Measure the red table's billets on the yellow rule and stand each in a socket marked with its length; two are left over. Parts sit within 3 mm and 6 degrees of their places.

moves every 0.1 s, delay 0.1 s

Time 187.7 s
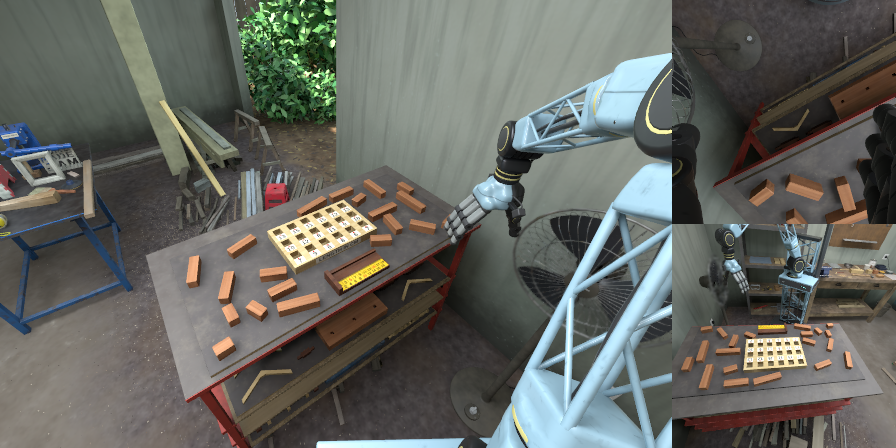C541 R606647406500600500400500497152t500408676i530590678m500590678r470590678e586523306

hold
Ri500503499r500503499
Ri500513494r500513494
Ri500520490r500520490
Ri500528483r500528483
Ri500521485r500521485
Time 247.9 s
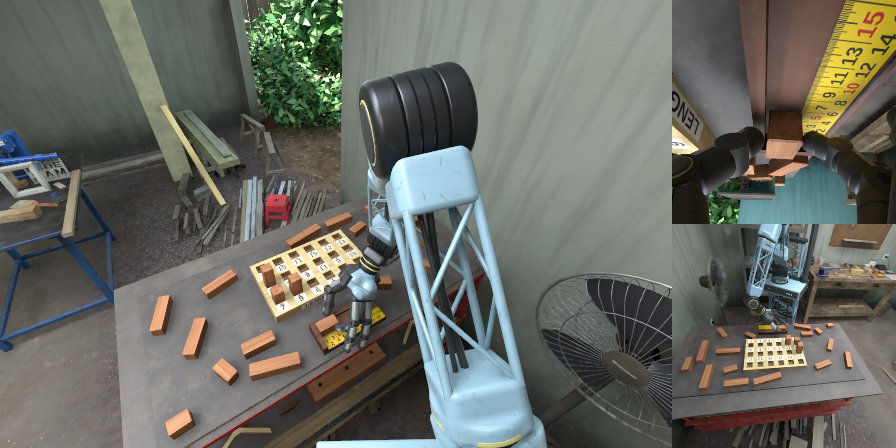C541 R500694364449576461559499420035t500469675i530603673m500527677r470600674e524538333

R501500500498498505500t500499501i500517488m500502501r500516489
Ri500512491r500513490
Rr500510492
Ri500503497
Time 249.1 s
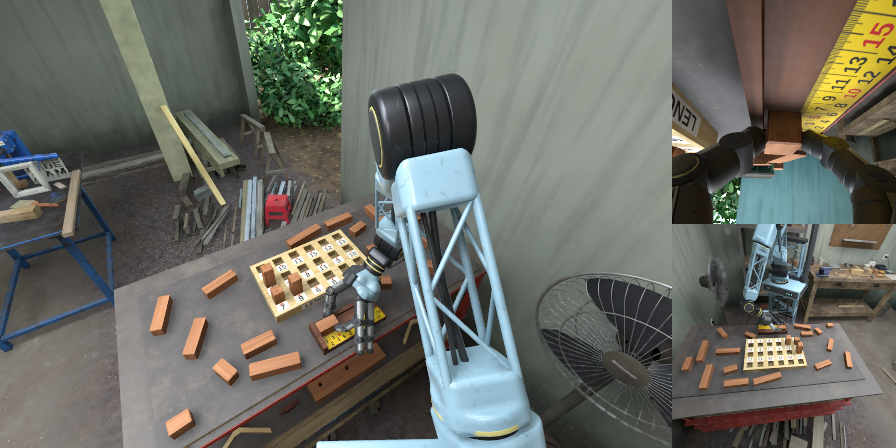C541 R500694364443571458559500420028t500472676i530621661m500524678r470625657e528543340

R500498500t500530487i500493505m500458477r500493506
R500493500t500531487i500492506m500458477r500492506
R501484501502499501500t500530487i500492506r500492506
R501466505507493505500i500492505m500457477r500492506
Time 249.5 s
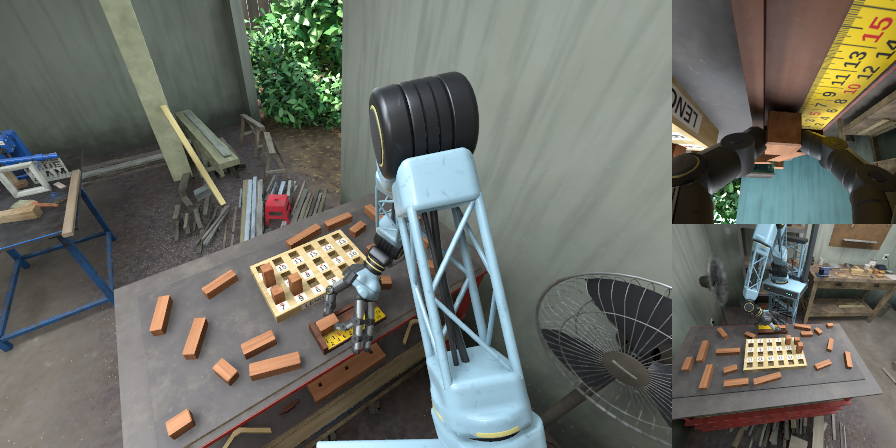C541 R500692364443571458560500420025t500474675i530613667m500522677r470615665e528542339

R500449510513485509500i500494504r500492505
R497446516521475515500r500492505
R494456519528468520500i500496502
R493475521530465521500i500497502r500494503
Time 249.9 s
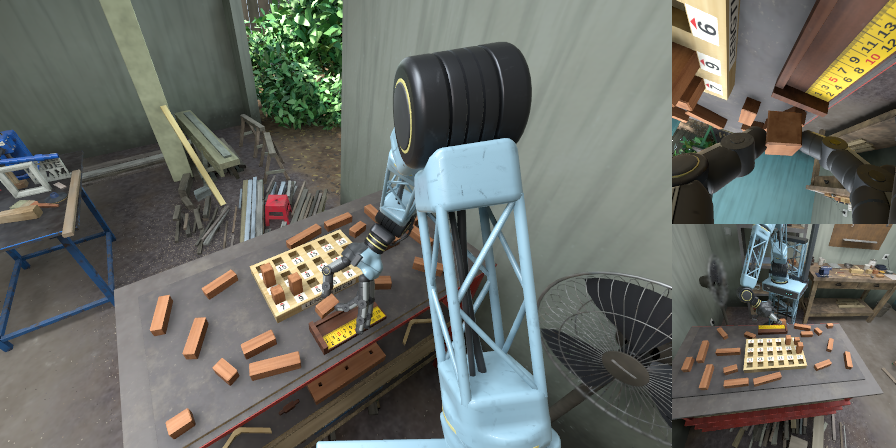C541 R499673369443571459576527440025t500474675i530606671m500522677r470606671e533532328

R493489520529467520500e510501504
R493498519528468520500i500497501r500495503e508505510
R493500519528468519500i500499500r500495502
R495500519529469519500i500499500
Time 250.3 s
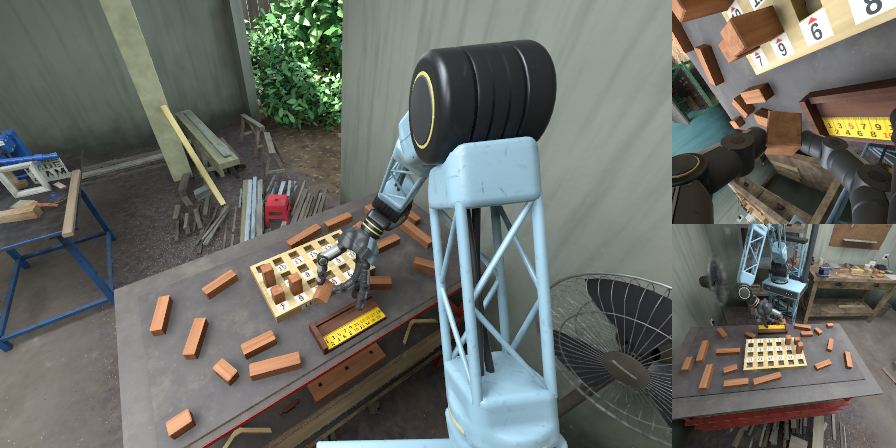C541 R497669377441571461577564499025t500474675i530602674m500522677r470600674e538531328

R494500519529469519500i500496502
R494500519529469518500r500498501
R494500519529469518500
R494499519530469518500
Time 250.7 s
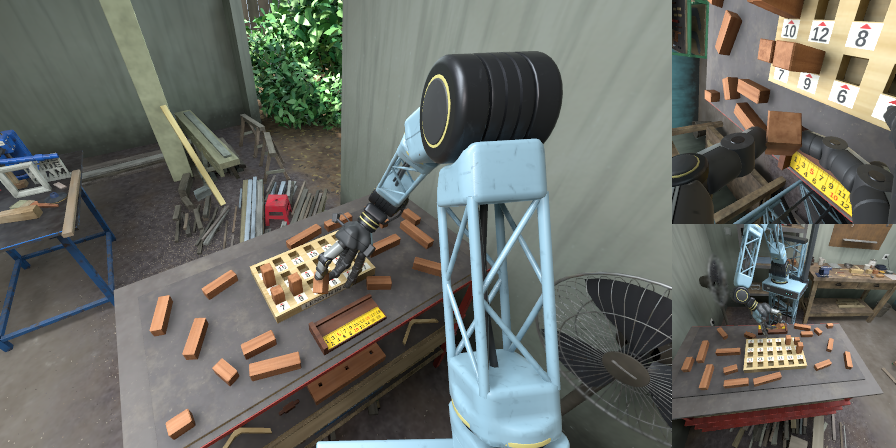C541 R494669385439570463546569556025t500474675i530599675m500522677r470596676e543534332

R495500519530469518500i500498501
R494500519531468517500
R494501519532468517500
R494503519531468517500
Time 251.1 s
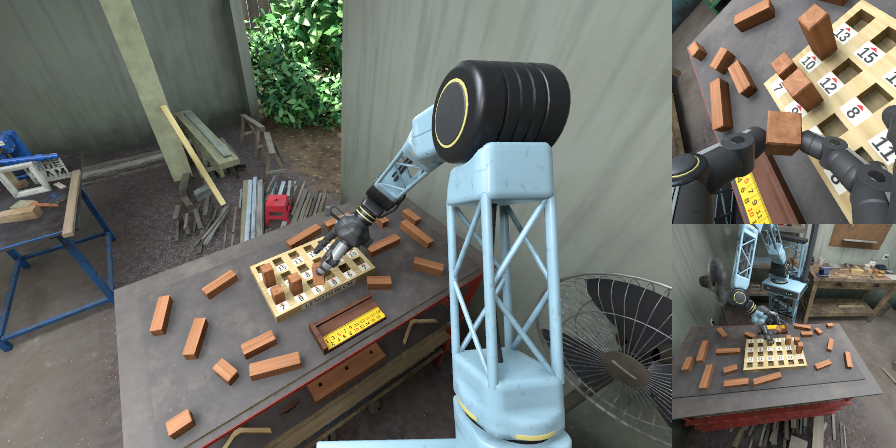C541 R491669393438570465496541591025t500474675i530597676m500522677r470595676e549537336

R494505520531469517500
R495515517526473514500
R496526512521479511500
R497527507512488506500
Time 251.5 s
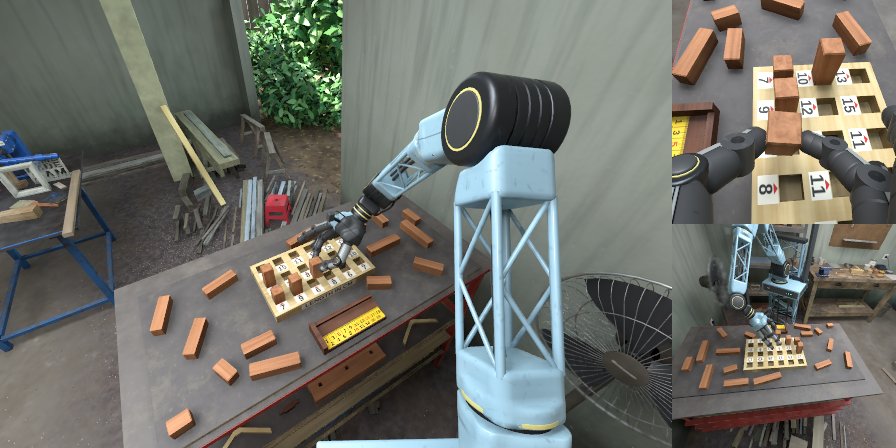C541 R489673400436570467453498588025t500474675i530597676m500522677r470595676e555542343

R499519503505496503500
R500508500
hold
hold
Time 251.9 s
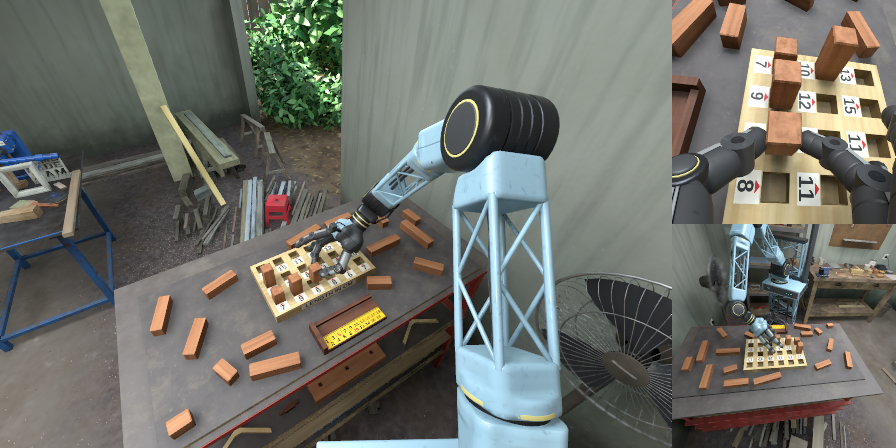C541 R488680402435569468447490584025t500474675i530597676m500522677r470595676e558548348

hold
R495501498500500498500
R491502496500501497500
R492503496e490498498
R497504498
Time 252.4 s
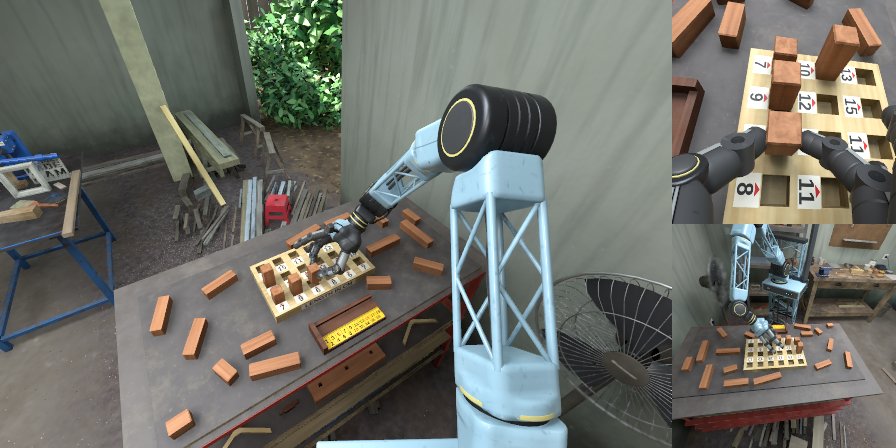C541 R486680401437571468447491584025t500474675i530597676m500522677r470595676e556547347

R501505500
R500505500
R500505500
R500507500
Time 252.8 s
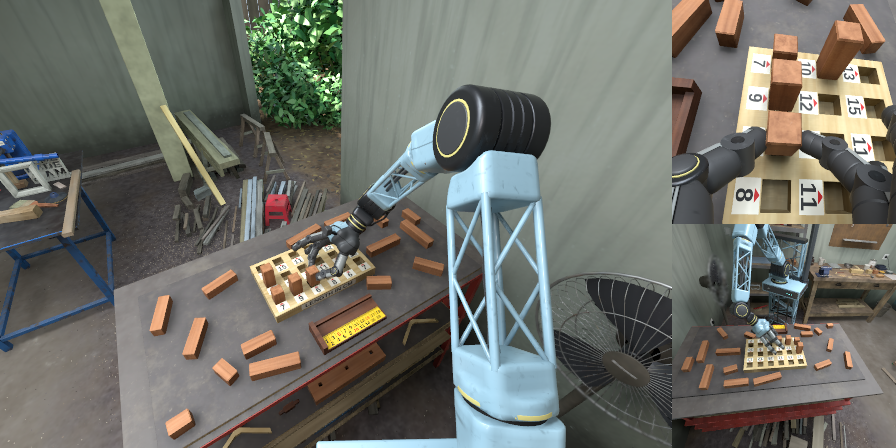C541 R486682400437571468448491585025t500474675i530597676m500522677r470595676e555547348

R501508500
R500508500
R500505500
hold
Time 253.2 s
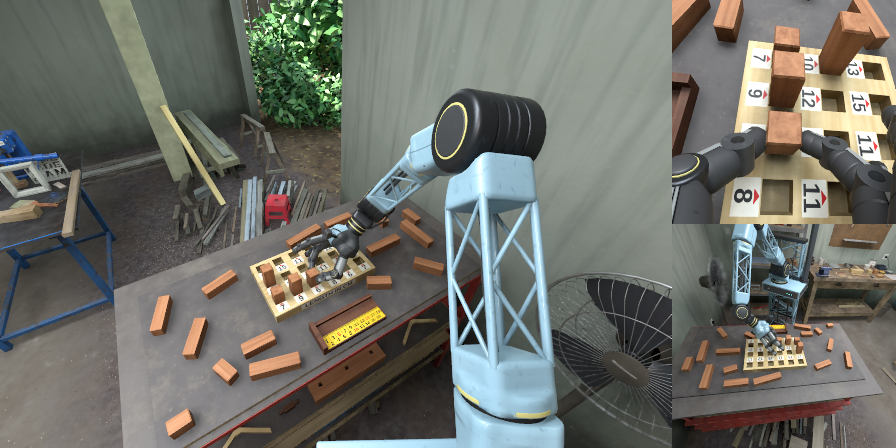C541 R486685400437571468448491585025t500474675i530597676m500522677r470595676e555549349

hold
hold
R500505500t500515495m500477491
R500510500t500501500m500499500
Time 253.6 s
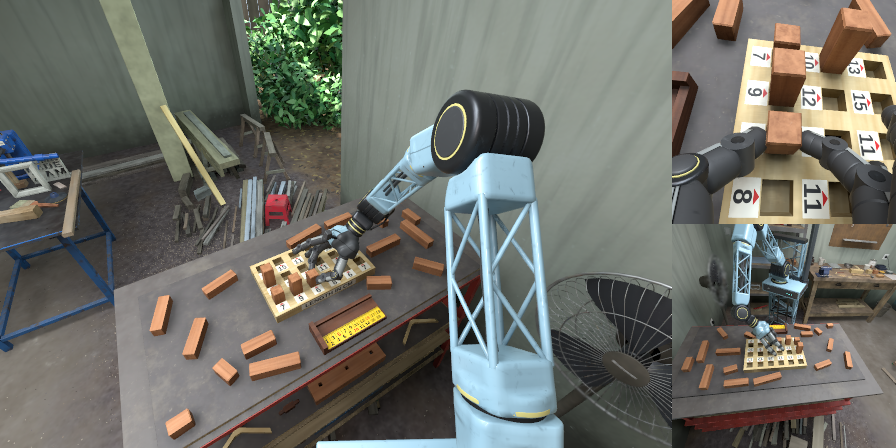C541 R486686400437571469448491585025t500474675i530597676m500522677r470595676e555550350

R500508500t500499500m500501500
R500503500
Rt500499499
R500499500m500500499
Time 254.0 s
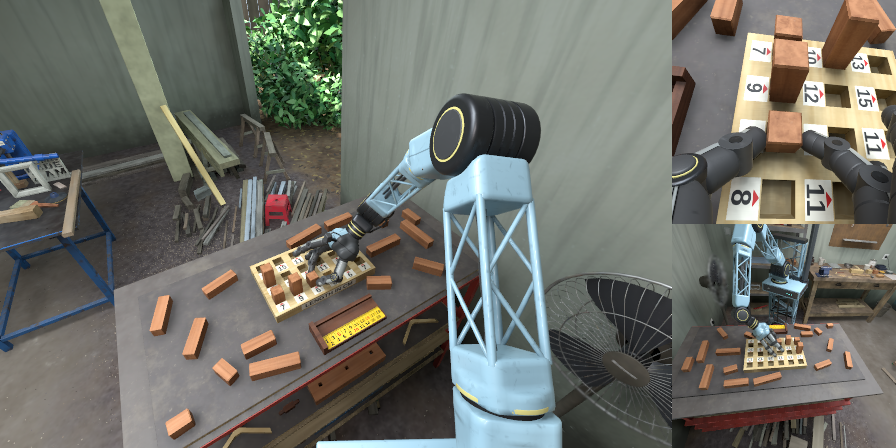C541 R486689400437571468448491585030t500472675i530597676m500525678r470595676e555551351

R500492500t500495500i500502499m500504500r500502499
R501481500t500490500i500514492m500511500r500515492
R502463500499502499500t500490501i500517490m500511501r500519489
R504451499495505497500t500494501i500516490m500507501r500519488
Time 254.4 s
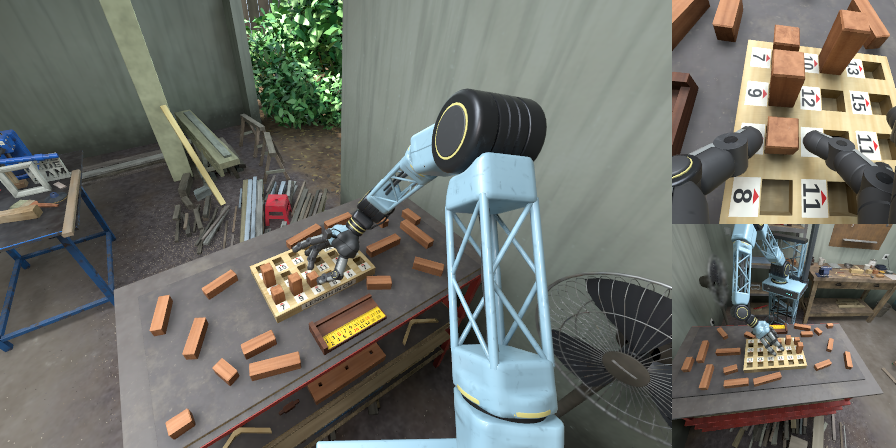C541 R486684400437571469448491585042t500466675i530604672m500531678r470603672e555549349

R512458499487516492500i500514490m500502500r500516489
R520475500479527487500i500511491r500511491
R526490501475534485500i500508493r500507494
R527496501474536485500t500501500
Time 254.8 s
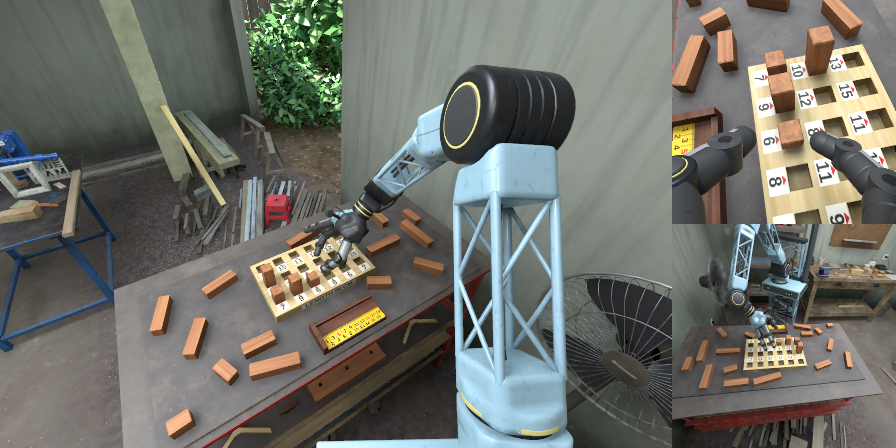C541 R492669401438573471474516595050t500462676i530621660m500535678r470622659e553539339

R527499500473537485500i500505496e488493492
R527500501473537485500r500501499
R526500501474538485500i500503497
R527500500475538485500
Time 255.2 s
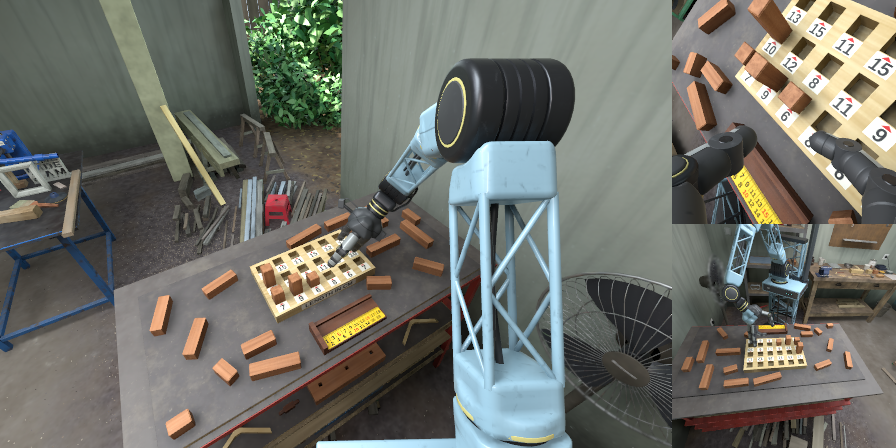C541 R503669401440576475530550581050t500462676i530624657m500535678r470624657e549536335

R527500500475538486500
R527500501475539487500
R527500501475539487500
R528499500476540488500
